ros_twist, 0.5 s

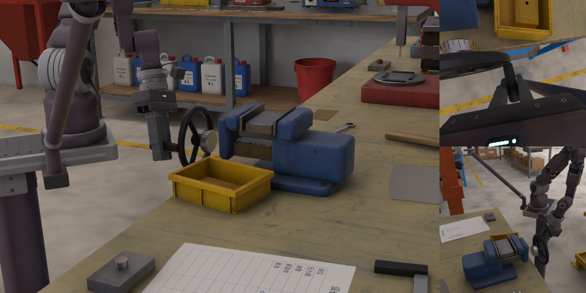R 302 86 41, -2 -37 -93, -68 -68 28, 22. Camera 20 -1264 527, 28 90 -32, 95 -31 -4

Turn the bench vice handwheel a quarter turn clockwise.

twist: {linear: {x: 0.001, y: -0.001, z: 0.007}, angular: {x: 0.01, y: -0.01, z: -0.01}}
gripper: {position: 0.037}
